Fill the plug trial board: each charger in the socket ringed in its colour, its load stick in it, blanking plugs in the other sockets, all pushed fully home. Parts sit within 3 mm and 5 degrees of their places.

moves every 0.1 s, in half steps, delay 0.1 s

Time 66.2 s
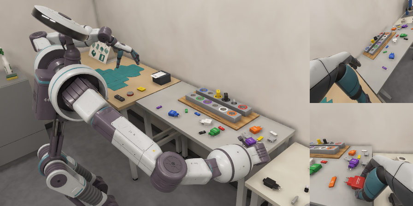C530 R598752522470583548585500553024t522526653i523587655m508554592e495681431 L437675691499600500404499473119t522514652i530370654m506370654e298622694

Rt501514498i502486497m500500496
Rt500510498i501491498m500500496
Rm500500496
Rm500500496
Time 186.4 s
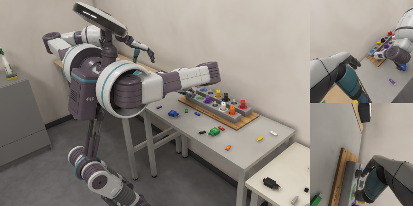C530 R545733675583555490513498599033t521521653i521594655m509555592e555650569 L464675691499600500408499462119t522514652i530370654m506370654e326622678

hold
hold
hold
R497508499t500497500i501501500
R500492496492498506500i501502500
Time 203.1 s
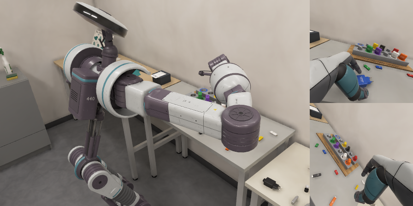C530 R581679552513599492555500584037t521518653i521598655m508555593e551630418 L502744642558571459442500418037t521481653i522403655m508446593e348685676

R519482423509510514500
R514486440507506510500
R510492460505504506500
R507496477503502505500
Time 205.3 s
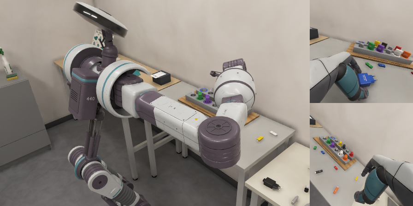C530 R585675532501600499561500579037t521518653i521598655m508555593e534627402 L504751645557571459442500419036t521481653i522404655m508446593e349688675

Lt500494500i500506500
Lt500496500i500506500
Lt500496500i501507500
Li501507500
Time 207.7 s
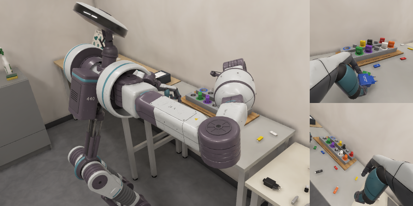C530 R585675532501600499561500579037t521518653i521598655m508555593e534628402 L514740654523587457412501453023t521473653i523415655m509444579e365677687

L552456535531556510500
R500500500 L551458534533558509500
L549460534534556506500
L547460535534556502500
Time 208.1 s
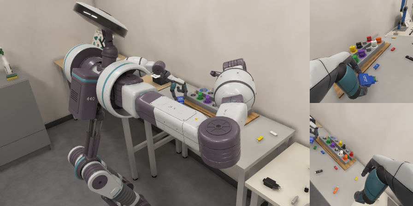C530 R585675532501600499561500579037t521518653i521598655m508555593e534628402 L524732662503596473400500491023t521473653i523415655m509444579e381673692

L547462533532556498500
L547462533533556495500
L545464534532556492500t504474494m500500499
L543464535531556490500
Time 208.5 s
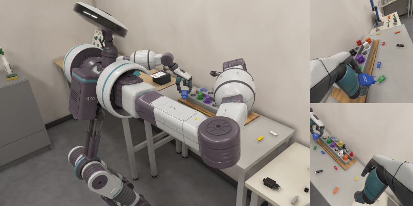C530 R585675532501600499561500579037t521518653i521598655m508555593e534628402 L533724670498600495404500529023t521473653i523415655m509444579e396670695

L543466535529554486500
L543466535529554482500e543484502
L541470536526556481500
L541472536526556479500
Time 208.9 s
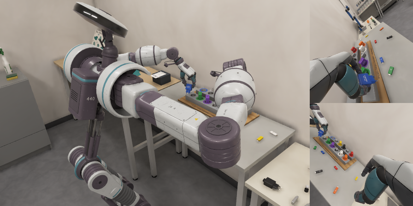C530 R585675532501600499561500579037t521518653i521598655m508555593e534628402 L542718678511598514423500563023t522473653i523415655m509444579e406667695

L541476536522556476500
L541478540519554474500
L541482540516554473500
L539488541515556471500
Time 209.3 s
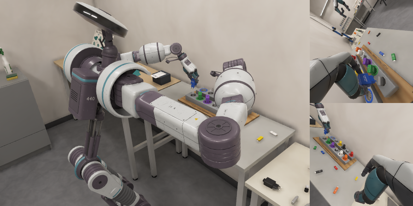C530 R585675532501600499561500579037t521518653i521598655m508555593e534627402 L552712685534592519452500588023t522473653i523415655m509444578e413667694

L541494540512556470500
L542500542509556467500e554516483
L541516540505552469500e563516479
L538530539504548471500e572516475
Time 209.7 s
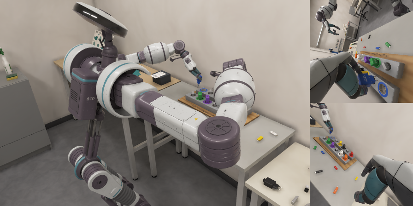C530 R585675532501600499561500579037t521518653i521598655m508555593e534627402 L561711693559581506490500599023t522473653i523415655m509444578e422671691

L530544530502538477500e570520474
L521552521502526486500e553516475
L511548510501512493500e532512483
L504534505501504497500e515508491
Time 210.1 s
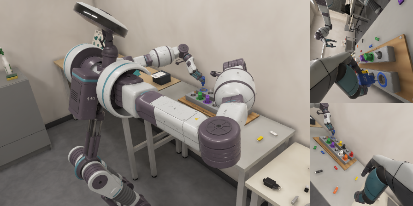C530 R585675532501600499561500579037t521518653i521598655m508555593e534627402 L567720698569571491514499599023t522473653i523415655m509444578e435675686

L500520500
hold
hold
hold
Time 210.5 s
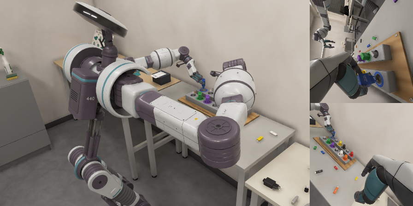C530 R585675532501600499561500579037t521518653i521598655m508555593e534627402 L567723698570571490515499599023t522473653i523415655m509444578e437676685

hold
L499506503502500499500t504472492i504527492
L500514504t504470491i504529491
L501524502502500499500t503469491
L502530499
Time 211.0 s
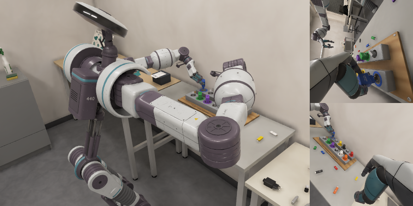C530 R585675532501600499561500579037t521518653i521598655m508555593e534627402 L567725699570571491515498599022t523472653i522414655m509444578e437677685

L500528500
L499522503
hold
L500506500
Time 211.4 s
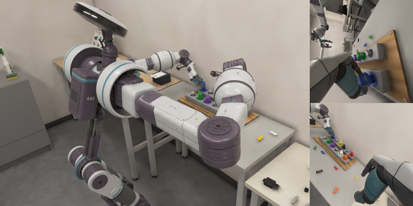C530 R585675532501600499561500579037t521518653i521598655m508555593e534627402 L567730699570571491515498599022t523472653i522414655m509444578e438679683

hold
hold
hold
L500508500
L500516500
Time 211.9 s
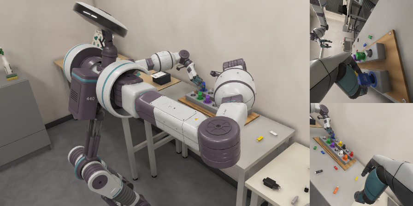C530 R585675532501600499561500579037t521518653i521598655m508555593e534627402 L567730699570571491515498599022t522472653i522414655m509444578e438679683

L499522498
L499524498
L500520500
L500522500
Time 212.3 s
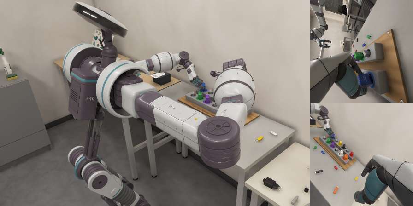C530 R585675532501600499561500579037t521518653i521598655m508555593e534627402 L567732699570571491515497599022t521472653i522414655m509444578e438680682

L500520500
hold
L501506502
L501500502
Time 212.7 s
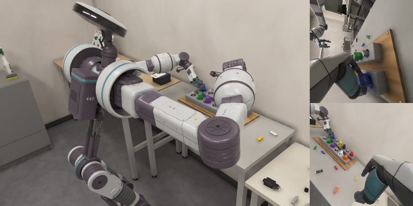C530 R585675532501600499561500579037t521518653i521598655m508555593e534627402 L567734699571570492514497599022t520471653i522414655m509444578e438681682

L503500501
L503500501
hold
hold
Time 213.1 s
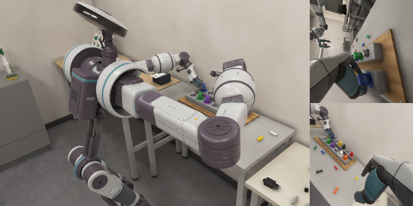C530 R585675532501600499561500579037t521518653i521598655m508555593e534627402 L567734699570571491515497599022t521472653i522414655m509444578e438681682

hold
Rt500499500i500501500
Rt500493501i500509501
Rt500481501i500517501
Rt500474500i500526499
Rt501479499i501519498
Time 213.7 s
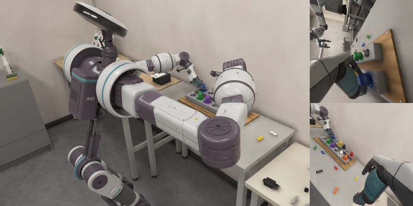C530 R585675532501600499561500579063t521502654i521615656m508555593e534627402 L567734699570571491515497599022t521472653i522414655m509444578e438681682

Rt500485497i500514497
Rt500492498i500507498
Ri500504499
Rt500498500
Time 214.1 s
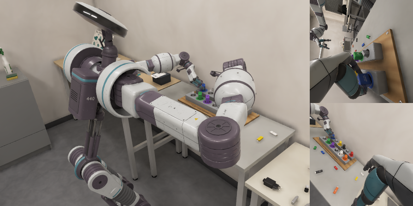C530 R585675532501600499561500579085t521487652i521629653m508555593e534627402 L567734699570571491515497599022t521472653i522414655m509444578e438681682

hold
Rt500507502i500492502 Lt504475493i504526492
Rt500510502i500489502 Lt502489498i502511498
Rt500512501i500487501 L501500502t500501500i500499500
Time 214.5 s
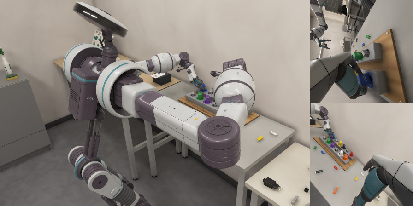C530 R585675532501600499561500579081t521489653i521625654m508555593e534627402 L567734699570571491515497599022t522472653i522414655m509444578e438681682

Rt500511500i500489500
Ri500490500 L500500500t500501500
Ri500490500 Li500501500
Rt500501498i500489495 L500498500t500502500i500499500
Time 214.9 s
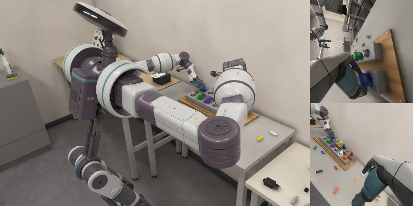C530 R585675532501600499561500579060t521502654i522610654m508555593e534627402 L567734699570571491515498599026t521474653i522411655m509444578e438680682

R495504504501496502500t500505500i501489489 L498490501t500505500i499494500m500501503
R493510512502492504500t500508500i502490484 L496476500500496500500t500510500i499490499m500500507e484490512
R483528526506486508500t500509499i503491486 L481452498502488504500t500507500m500500507e450484526
R474548539509478514500t501510492i503491491 L463432495502478508500t500503500i500496500m500500508e418480538
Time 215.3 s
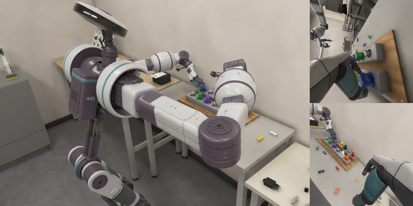C530 R584677535498600501557500582044t521509653i524594639m508555593e535628403 L566729699570571494511497599038t521482653i521403654m509445584e434679685

R466570549510472517500t502511486i502490497 L437420492500464513500m500500507e388476544
R463582557512468521500t502511481i500494499 L418420490497454517500i500501500m500501506e370468543
R462588560513466523500t501510487i500495500 L407422490495446518500e363458538
R463590562511466524500t501510493 L404432488493442519500m500500502e369450532
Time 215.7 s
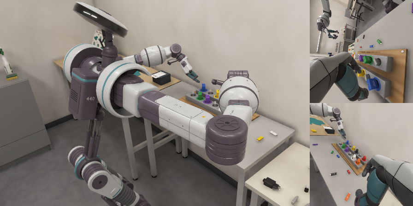C530 R577690545486599505541501591027t524522637i525585635m508555593e540629407 L553715698562578511486497599037t521482653i521403655m509446591e417674691

R464590561508466523500t500510498 L403438486490440520500e377446525
R463592562507466523500t500500501i500497499m500500499 L401444487487440519500e387442518
R463592562505466524500t500497500i500499500m500499500 L401448491486442518500
R463592563505468524500t500501500e561546584 L401452491485442516500
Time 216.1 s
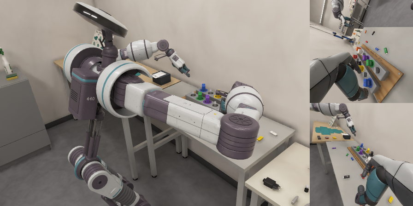C530 R567711558467594504515501599019t524528634i526582635m508554593e554638422 L530702696539587530443498582037t521482653i521403654m509445593e387660697

R463594562503468525500t500505499i500501500e560550591 L402456493483440515500
R463594562502468523500 L402456493480440514500
R463594562499468522500t501504498i501496498m500501499 L402458493477440513500
R463592562498468523500t501500500i500501500m500501500 L400458494478440510500
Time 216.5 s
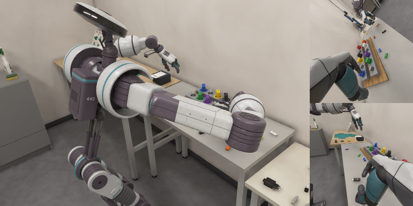C530 R560727569453588497494500600015t524533633i526582635m508554593e563646436 L512694695520593531417499556037t521482653i521403654m509445593e372653697

R465588558497470521500t501500500 L401458496477440508500
R467582553497472517500t499500501i499502501e525564605 L401460496477440507500
R475568541497478512500e517550589 L401458496476440505500
R480556532496484511500e509540571 L398458495477440502500
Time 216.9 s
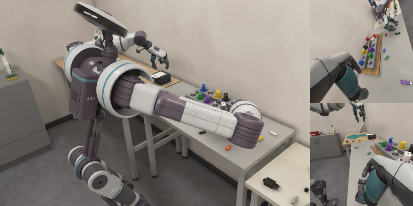C530 R552745581442580483472500596015t524534633i526583635m508555593e571663463 L489685693502598519401500512037t521482653i521403654m509445593e350640691

R486542518496490506500e504530547 L403462495478442499500
R492526511499494503500e502518528 L412464495479448499500
R499514503 L425472495481456498500
L441476497486464498500
